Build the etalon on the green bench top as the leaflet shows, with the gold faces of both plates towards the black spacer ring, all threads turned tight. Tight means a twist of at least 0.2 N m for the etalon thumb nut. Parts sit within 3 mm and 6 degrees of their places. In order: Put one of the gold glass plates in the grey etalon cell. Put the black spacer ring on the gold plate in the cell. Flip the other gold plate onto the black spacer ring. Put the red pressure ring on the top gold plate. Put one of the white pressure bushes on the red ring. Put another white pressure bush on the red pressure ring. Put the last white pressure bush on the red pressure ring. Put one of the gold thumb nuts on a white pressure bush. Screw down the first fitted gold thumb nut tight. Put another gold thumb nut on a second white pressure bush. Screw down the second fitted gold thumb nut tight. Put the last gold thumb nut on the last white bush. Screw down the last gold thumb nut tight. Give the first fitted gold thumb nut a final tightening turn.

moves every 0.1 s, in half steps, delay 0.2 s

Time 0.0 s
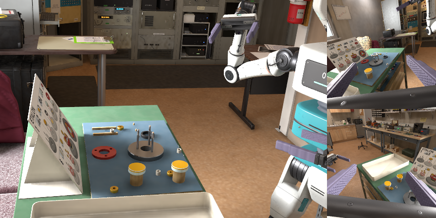C522 R565579617464529411411517542128e592632696 L601624516432509573573504568128e696665499

hold
B504500495
B513500484
B525499469
R496502500 B537498454
L496502500 B546498443
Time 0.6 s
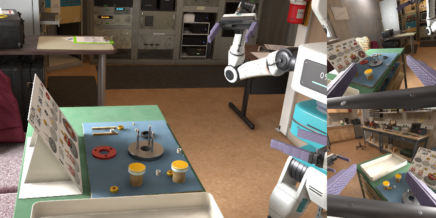C522 R562578620459529413413517546128e592632697 L593624517435509576576504564128e687665495

L496500503 B551497436
B554497432
L499500502 B554497432
B550497437
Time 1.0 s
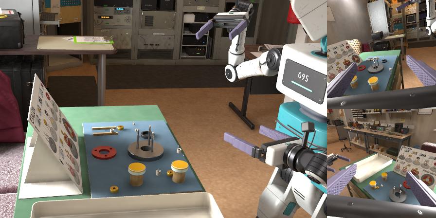C522 R549579631444529423424517562128e594632701 L559624524451509587587504548128e647665484

B543497445
B534498457
B523499470
L503498496 B511500486
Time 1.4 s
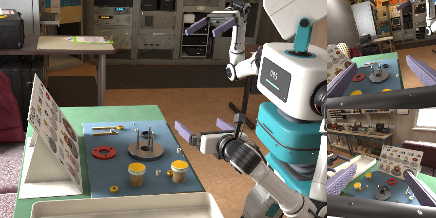C522 R540579643431529433435517574128e596632704 L531624536467509594595504532128e611665481

R504498498 L504498495
hold
hold
hold
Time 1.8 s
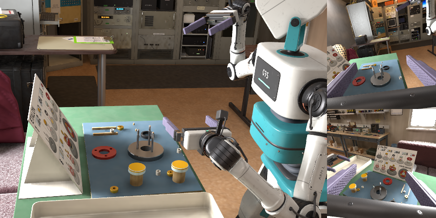C522 R539579644430529435437517576128e596632704 L527624537470509595595504530128e606665481

hold
R500500500
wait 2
E504501
E524503
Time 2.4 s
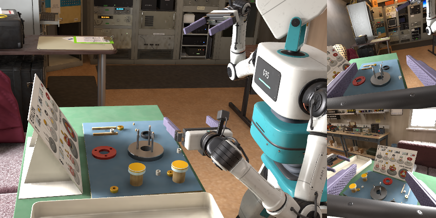C522 R539579644430529435437517576128e596632704 L527624537469509595595504530128e606665481

E555508
E586512
E605515
E606515
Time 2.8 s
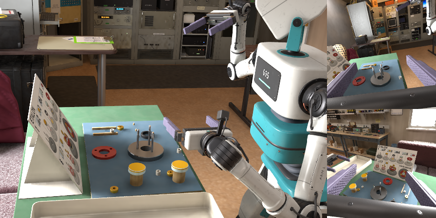C522 R539579644430529435437517576128e596632704 L527624537469509595595504530128e606665481

E588512
E555508
hold
hold
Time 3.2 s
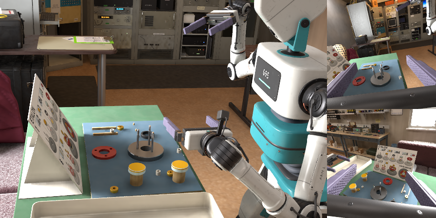C522 R539579644430529435437517576128e596632704 L527624537469509595595504530128e606665481

hold
hold
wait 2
L506510483492498497496
L514524470483496492481
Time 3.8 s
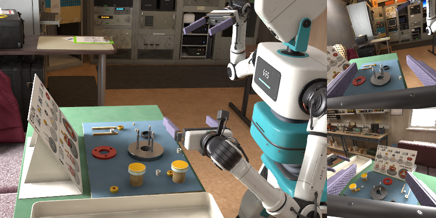C522 R539579644430529435437517576128e596632704 L527624537469509595595504530128e606665481

L512554490464494485500
L506582517447492476466
L504592529441490474500e477466460
L504594527441490474485e457466474
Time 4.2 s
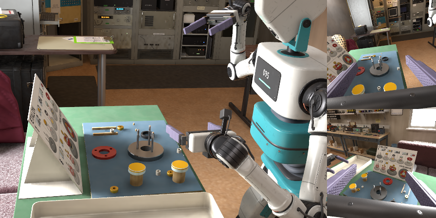C522 R539579644430529435437517576128e596632704 L529633535468531590594502533103e608660472

L507592525439490473500e439466485
L507588523443490476497e429470504
L501570520460492482500
L497550518477494491500
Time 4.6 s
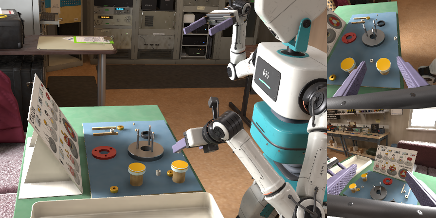C522 R539579644430529435437517576128e596632704 L531654541473573563591500540076e596653469

L499528510490498497500
L499508504
hold
L500500500500500500500
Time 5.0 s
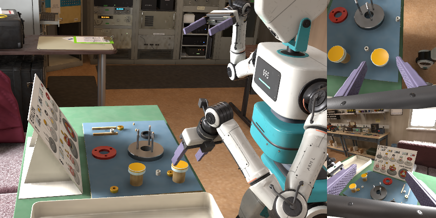C522 R539579644430529435437517576128e596632704 L530663544476583550590500544076e592653472

L498502502
L493512509
L488524516
L485530518
L488528516
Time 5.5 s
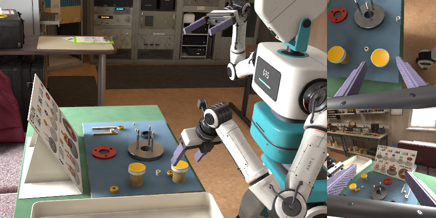C522 R539579644430529435437517576128e596632704 L529664545476583550590500544076e591653472

L492526515
L494520511500500500500
L497512506
hold
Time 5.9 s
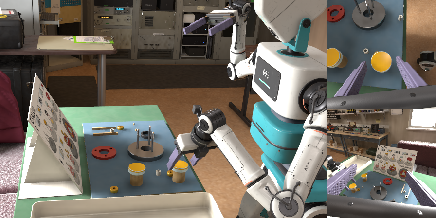C522 R539579644430529435437517576128e596632704 L527671549476583550590500543076e592656475

hold
hold
L500500500500500500469
hold
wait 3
